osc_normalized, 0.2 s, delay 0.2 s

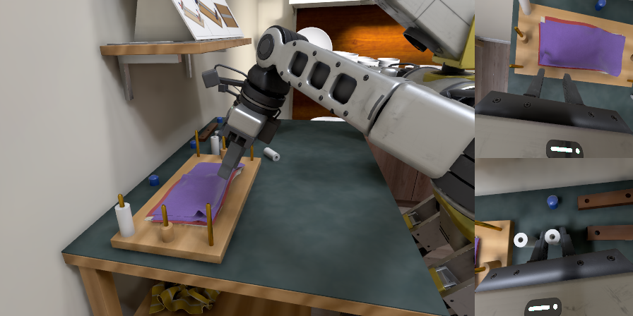R 613 -108 36, 63 11 -76, 18 -98 0, 23. L 465 285 126, 42 -3 -91, -8 -100 0, 36. Base. Camera 335 738 342, 23 -89 -39, -97 -23 -3

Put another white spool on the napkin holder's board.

[-0.013, -0.009, 0.059, 0.000, 0.000, 0.000, 1.00, 0.000, 0.000, 0.000, 0.000, 0.000, 0.000, 0.34, 0.000, 0.000, 0.000]
